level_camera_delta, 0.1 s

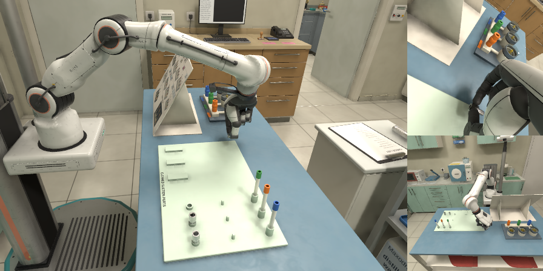R 120 508 836, 0 98 -18, -7 18 98, 2, tips 25 48 154, 26 81 157, 9 63 90, -14 60 80, -31 59 72. Base. Camera 541, 2 52 86, 100 -4 0

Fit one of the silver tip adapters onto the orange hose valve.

R501500481502519497498t501504498i500496498m500500500r500500500l501500501 B500500500
